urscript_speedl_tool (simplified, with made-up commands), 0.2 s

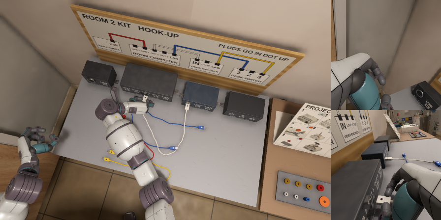R -109 1124 384, 23 78 58, 93 1 -38, 6, tips 25 38 134, 28 73 136, 9 56 79. L -476 881 159, 34 69 64, 89 0 -47, 14, tips 24 -34 134, 26 -82 136, 9 -55 93. Base. Camera 1160, 0 96 28, 100 0 0

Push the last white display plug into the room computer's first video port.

right: speedl(in_tool([-0.011, -0.002, -0.004, -0.06, -0.30, -0.05]), a=5)
right: rq_move(255)
right: set_thumb([0.000, 0.000, 0.000])
right: set_index([0.000, 0.000, 0.000])
right: set_middle([0.000, 0.000, 0.000])
left: speedl(in_tool([0.000, 0.000, 0.000, 0.00, 0.00, 0.00]), a=5)
left: rq_move(226)
left: set_thumb([0.000, 0.000, 0.000])
left: set_index([0.000, 0.000, 0.000])
left: set_middle([0.000, 0.000, 0.000])
set_base([0.000, 0.000, 0.00])
